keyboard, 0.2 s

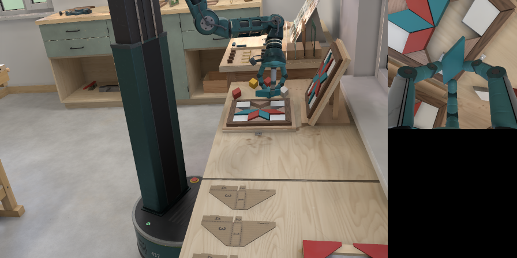R 249 543 1428, -7 100 -2, 14 3 99, 37, tips 0 -28 153, 26 15 152, -19 11 150. Base. Camera 635, -5 43 90, 99 11 0

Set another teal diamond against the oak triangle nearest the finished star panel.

> d1 f12 s25 i1 q8 l2 x15 thumb 0 1 0 index -1 -1 0 middle 1 -1 0
